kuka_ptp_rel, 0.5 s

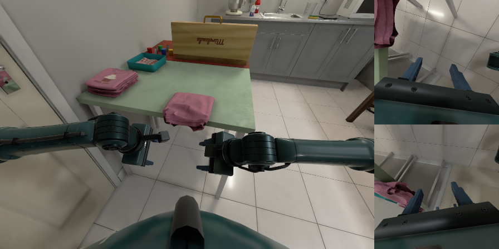R joints 70 48 -89 134 -139 59 6, 392 -50 788, 46 48 -75, -88 15 -44, 67. L joints 73 48 -85 132 53 -79 -15, 408 119 788, 42 -16 -89, -89 13 -44, 66. Torso joints 256. Base. Head 0 43. Camera 112 0 1189, 73 0 -68, 0 -100 0

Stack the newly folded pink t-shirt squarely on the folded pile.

R: PTP_REL {A1 -10.96, A2 2.15, A3 3.12, A4 1.95, A5 -22.24, A6 -2.55, A7 2.66}
R: GRIP(73.1)
L: PTP_REL {A1 -1.17, A2 -3.60, A3 -4.63, A4 1.75, A5 -17.42, A6 -5.14, A7 3.13}
L: GRIP(73.2)
